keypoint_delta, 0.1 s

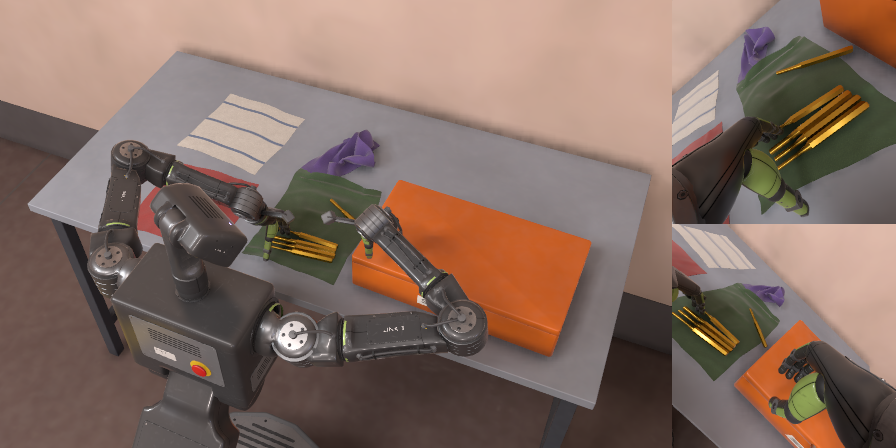R 54 1384 1187, -3 100 1, 21 0 98, 36, tips 15 21 124, 21 73 125, 4 72 126, -12 73 121, -27 75 109. L -191 1534 1326, -1 98 -19, -38 -18 -91, 96, tips 15 12 123, 21 -106 124, 4 -106 126, -12 -107 122, -27 -102 103. Base. Camera 1562, -2 74 67, 100 2 0

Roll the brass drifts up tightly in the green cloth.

R500500500501500504499500495t500500500m500500500r500501500l500499500 L504501507500499500500499500t500500500i500499500m500500500r500501500l500498499 B500500500
